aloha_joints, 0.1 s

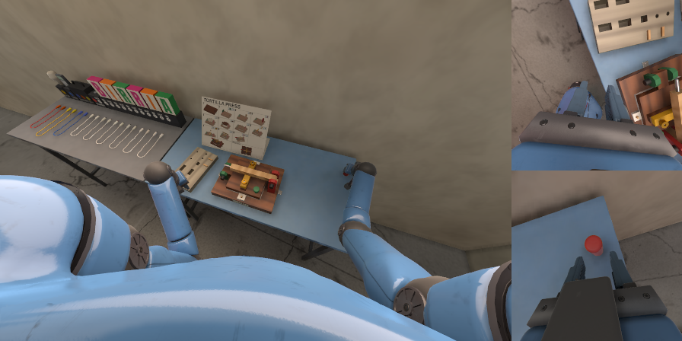R joints 20 25 62 2 -54 -3, 674 -426 76, 54 -17 -83, -30 -95 0, 48. L joints 30 -5 131 1 -112 -161, 376 383 197, 21 11 -97, 73 -67 8, 34. Torso joints 808. Base. Camera 99 12 870, 53 8 -84, 16 -99 0
[0.519, -0.079, 2.279, 0.012, -1.961, -2.818, 0.36, 0.349, 0.443, 1.089, 0.028, -0.935, -0.057, 0.51, 0.808, 0.000, 0.000, 0.000]

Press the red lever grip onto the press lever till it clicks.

[0.517, -0.079, 2.278, 0.006, -1.960, -2.818, 0.36, 0.349, 0.442, 1.091, 0.028, -0.936, -0.056, 0.51, 0.808, 0.000, 0.000, 0.000]
